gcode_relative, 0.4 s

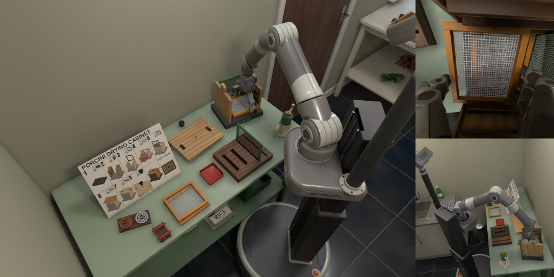R 340 -539 116, 1 0 -100, 55 -84 0, 142, tips 0 -85 176, 30 81 179, 0 81 179, -30 81 179. Base. Camera 371 781 1357, 9 -63 -77, -99 -13 -1

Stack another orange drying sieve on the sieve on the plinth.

G91 G1 X3.4 Y-5.9 Z-2.9 A0.0 B0.0 C0.0 S127.7
